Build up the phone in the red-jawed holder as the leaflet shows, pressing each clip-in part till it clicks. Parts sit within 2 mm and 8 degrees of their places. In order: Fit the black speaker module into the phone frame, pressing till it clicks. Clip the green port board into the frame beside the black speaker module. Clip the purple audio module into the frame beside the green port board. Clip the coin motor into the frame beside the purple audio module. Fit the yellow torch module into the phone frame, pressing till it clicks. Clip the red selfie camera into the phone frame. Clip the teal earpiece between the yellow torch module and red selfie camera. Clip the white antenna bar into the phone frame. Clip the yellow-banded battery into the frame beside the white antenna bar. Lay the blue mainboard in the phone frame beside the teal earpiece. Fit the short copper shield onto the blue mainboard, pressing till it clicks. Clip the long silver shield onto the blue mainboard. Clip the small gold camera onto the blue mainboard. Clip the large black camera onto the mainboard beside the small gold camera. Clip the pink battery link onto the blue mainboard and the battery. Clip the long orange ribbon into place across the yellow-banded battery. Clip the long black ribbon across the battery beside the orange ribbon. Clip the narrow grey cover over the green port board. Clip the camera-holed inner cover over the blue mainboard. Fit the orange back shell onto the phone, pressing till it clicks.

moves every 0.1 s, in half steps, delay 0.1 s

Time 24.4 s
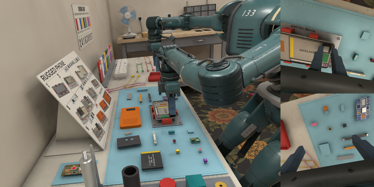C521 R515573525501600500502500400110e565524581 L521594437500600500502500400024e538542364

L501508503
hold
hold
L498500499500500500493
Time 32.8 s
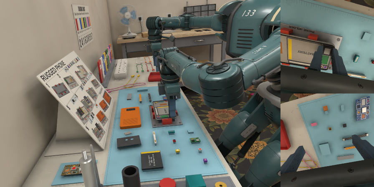C521 R515573525501600500502500400110e565524581 L521595437501600500501500400021e539543364

L500488500
L500492500
L500496500
L500498500
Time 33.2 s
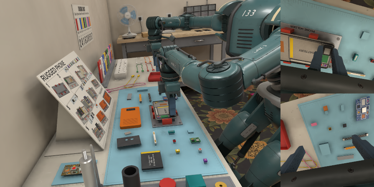C521 R515573525501600500502500400110e565524581 L521593437500600500501500400021e538543364

hold
hold
L498504499
L498508499
L498510499
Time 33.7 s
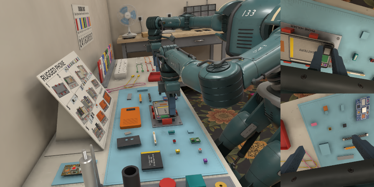C521 R515573525501600500502500400110e565524581 L521594437500600500501500400021e538543364

L500508500
L500506500
L500504500500500500504
hold
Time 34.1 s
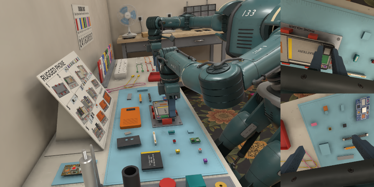C521 R515573525501600500502500400110e565524581 L521595437500600500501500400021e539543364

hold
hold
L500492500
L500486500500500500487
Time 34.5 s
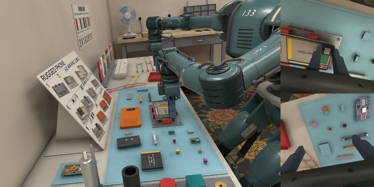C521 R515573525501600500502500400110e565524581 L521595437501600500501500400025e539544364

L500488500
hold
L500500500
hold
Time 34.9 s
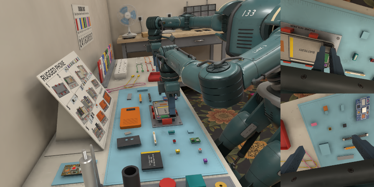C521 R515573525501600500502500400110e565524581 L521593437501600500501500400012e538543364

L502504501
hold
L500504500
hold
L498504499
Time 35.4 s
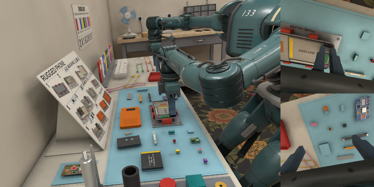C521 R515573525501600500502500400110e565524581 L521594437501600500501500400012e538543364

L497504501
L500504500
L500504500
hold
hold
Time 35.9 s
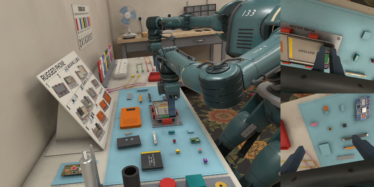C521 R515573525501600500502500400110e565524581 L521595437500600500501500400012e538543364

L500498500
L500492500500500500522
L500486500
L500486500
L500490500
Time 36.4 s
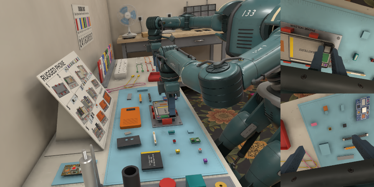C521 R515573525501600500502500400110e565524581 L521593437500600500501500400024e538543364

hold
L500498500
hold
hold
hold
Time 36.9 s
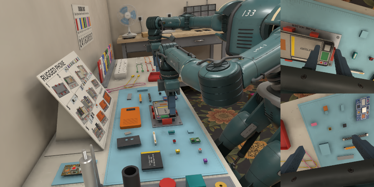C521 R515573525501600500502500400110e565524581 L521592437500600500501500400034e538542364

L502494494
L508490484
L518490453e523488455
L530496421500500500488e544484424
L537500401
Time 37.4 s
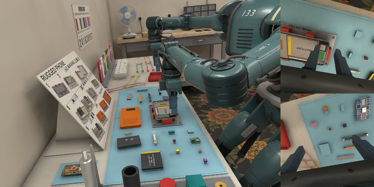C521 R515573525501600500502500400110e565523581 L523590430500600500501500400032e543540354

L540500391
L541502387
L541508396
L528522427
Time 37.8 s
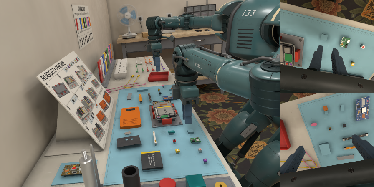C521 R515573525501600500502500400110e565524581 L532590406500600501502501400022e563537334

L514536463
L504528487
L501510496
hold
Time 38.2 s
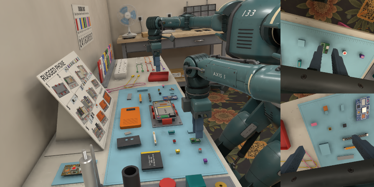C521 R515573525501600500502500400110e565524581 L535596399500600501501501400022e568537331

hold
L500512500
L500524500
L500524500
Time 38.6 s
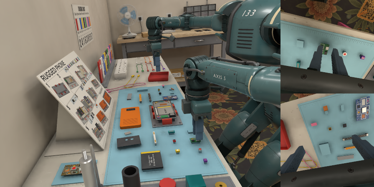C521 R515573525501600500502500400110e565524581 L535598399501600500501500400022e569538332

L500514500
hold
L500502500
L500500500500498500486
hold
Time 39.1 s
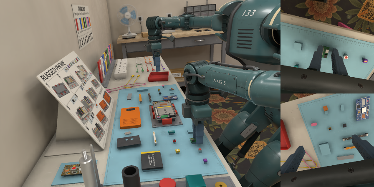C521 R515573525501600500502500400110e565524581 L535600399500600500501500400022e569539332

hold
hold
hold
hold
L500492500
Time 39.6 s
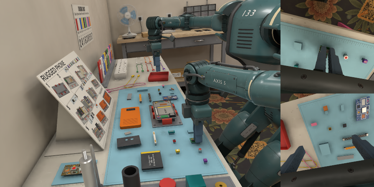C521 R515573525501600500502500400110e565524581 L535600399501600500502500400007e569539332

L499480502
L494460511
L486446525e467482517
L470458553500502500500e439492539
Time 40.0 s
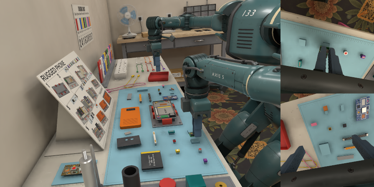C521 R515573525501600500502500400110e565524581 L534594400500600500502500400007e568538332

L457482580e415506565
L450496593
L450500595
L450500595
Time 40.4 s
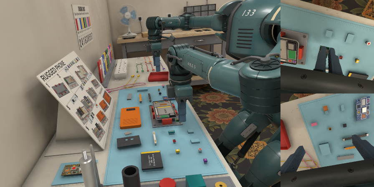C521 R515573525501600500502500400110e565523581 L525590417501600500502500400007e552538344

L452502589
L464510564
L479518537
L491514516
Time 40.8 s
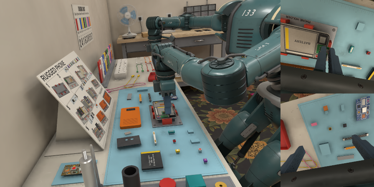C521 R515573525501600500502500400110e565523581 L516592434501600500502500400007e538541363

hold
hold
hold
L500506500
L500510500
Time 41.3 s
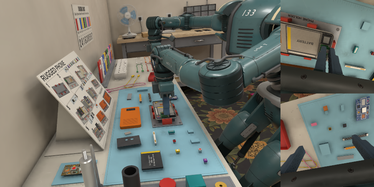C521 R515573525501600500502500400110e565523581 L515593435500600500502500400007e538542364

L500510500
L500508500
L500506500
L500504500500500500504
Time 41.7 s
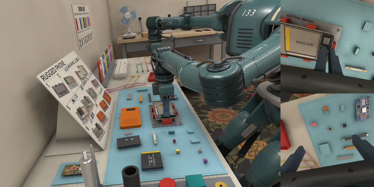C521 R515573525501600500502500400110e565523581 L515595435500600500502500400007e539542364

hold
hold
hold
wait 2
L500494500
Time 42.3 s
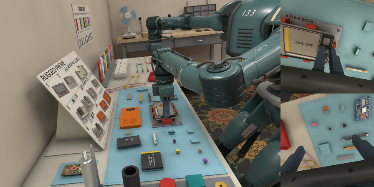C521 R515573525501600500502500400110e565523581 L515595435500600500502500400011e539543364

L500490500500500500489
hold
L500498500
hold
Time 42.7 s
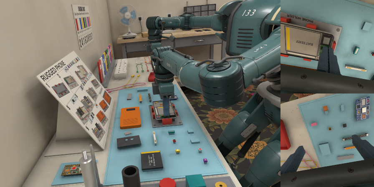C521 R515573525501600500502500400110e565523581 L515594435500600500502500400000e538542364

hold
L493502502
L489504503
L491504503
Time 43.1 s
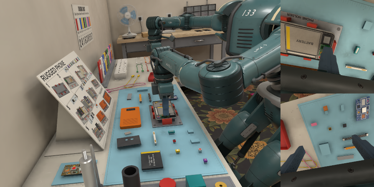C521 R515573525501600500502500400110e565523581 L514594435500600500502500400000e538542364

L496504501
L497504501
hold
L500504500
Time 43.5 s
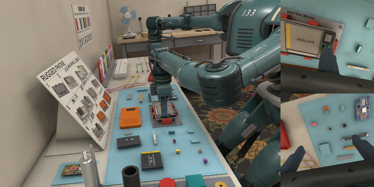C521 R515573525501600500502500400110e565523581 L513595436500600500502500400000e538542365

L500508500
hold
hold
hold
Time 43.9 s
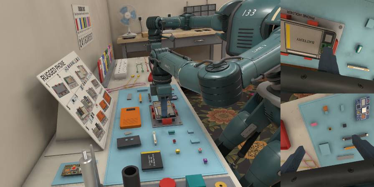C521 R515573525501600500502500400110e565523581 L514595436500600500502500400000e538543365

L500496500
L502484494
L511474466
L521474429500500500525e532478435
L530484403
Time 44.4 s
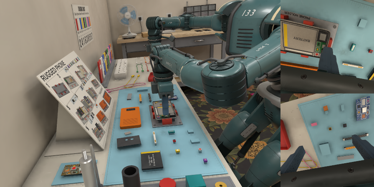C521 R515573525501600500502500400110e565524581 L516591428500600500502500400004e541540357

L536494392
L538500386
L538500386
L538500386
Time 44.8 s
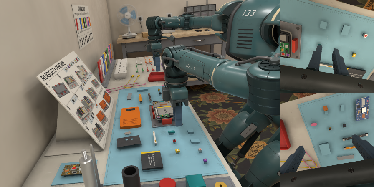C521 R515573525501600500502500400110e565524581 L524590404500600501502501400025e559537337

L538502386
L538504386
L536506392
L525524424
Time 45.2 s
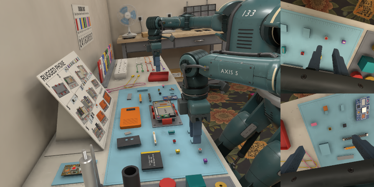C521 R515573525501600500502500400110e565524581 L532591379500600501502501400025e583531324

L513538462
L504528487
L499508496
hold
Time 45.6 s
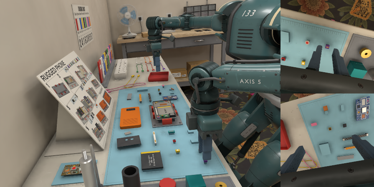C521 R515573525501600500502500400110e565524581 L534596374501600501501501400025e588531323

hold
L499514502
L499526502500498500500
L500524500
L500514500
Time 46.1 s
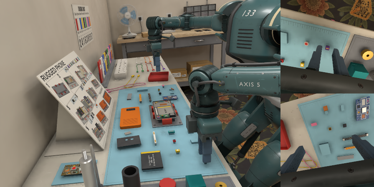C521 R515573525501600500502500400110e565524581 L533599374501600500502500400025e587532323

hold
L500502500
L500500500499500502483
hold
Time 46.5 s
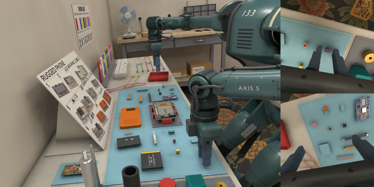C521 R515573525501600500502500400110e565524581 L533600374501600500502500400025e587532323

L500500500500500500500
hold
hold
hold
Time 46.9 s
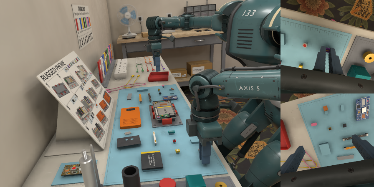C521 R515573525501600500502500400110e565524581 L534600374500600500502500400009e587532323

hold
L500500500500500500496
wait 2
L500500500500500500508
hold
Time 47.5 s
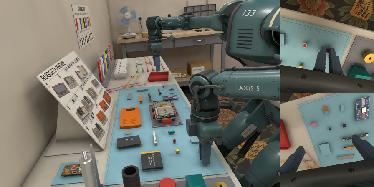C521 R515573525501600500502500400110e565524581 L534600374500600500502500400008e587532323

hold
L500490500
L499478502
L496458511e491486501
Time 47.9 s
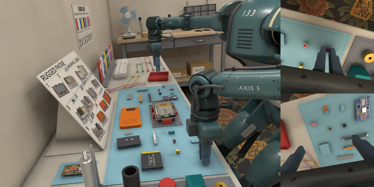C521 R515573525501600500502500400110e565524581 L534600374500600500502500400009e587532323

L489446528
L474460559
L463484587
L457496599
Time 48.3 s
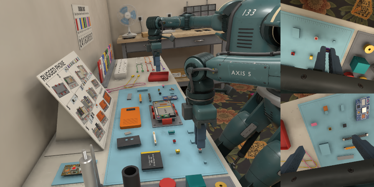C521 R515573525501600500502500400110e565523581 L530590384500600500502500400009e575533328

L457498599
L457500599e407518564
L457500599e410510574
L459500600
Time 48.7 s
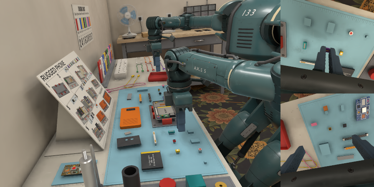C521 R515573525501600500502500400110e565523581 L520590405501600500502500400009e554537342

L459500600
L457500599502502501500
L458502596
L471512568
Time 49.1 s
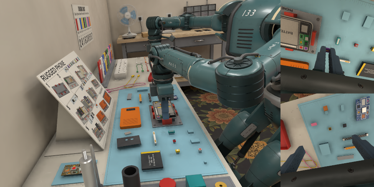C521 R515573525501600500502500400110e565523581 L511590427501600500502500400009e539540361

L483520539
L493516515
L499506504
hold
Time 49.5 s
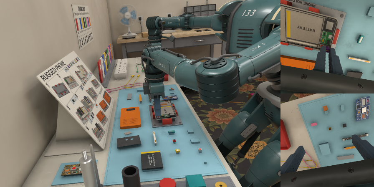C521 R515573525501600500502500400110e565523581 L507593435500600500502500400009e537541366

hold
L498504499
L498510499
L500510500
